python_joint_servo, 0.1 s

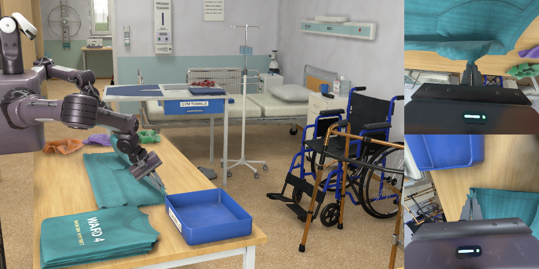R joints 107 59 -123 118 -50 -28 51, 523 -239 910, 53 0 -85, -85 0 -53, 4. L joints 121 74 -118 136 -69 -21 149, 450 258 992, 52 0 -85, 0 100 0, 3. Torso joints 721. Base. Camera 142 -1726 1530, 33 90 -27, 94 -34 0
right.servo_j([1.860, 1.033, -2.150, 2.067, -0.871, -0.481, 0.897])
right.gripper.move(0.004)
left.servo_j([2.105, 1.288, -2.061, 2.377, -1.208, -0.362, 2.595])
left.gripper.move(0.003)
torso.move(0.721)
base.move(0.000, 0.000, 0.000)

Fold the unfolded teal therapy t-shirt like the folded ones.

right.servo_j([1.828, 1.087, -2.174, 2.126, -0.776, -0.596, 0.834])
right.gripper.move(0.000)
left.servo_j([2.077, 1.329, -2.093, 2.439, -1.204, -0.417, 2.603])
left.gripper.move(0.005)
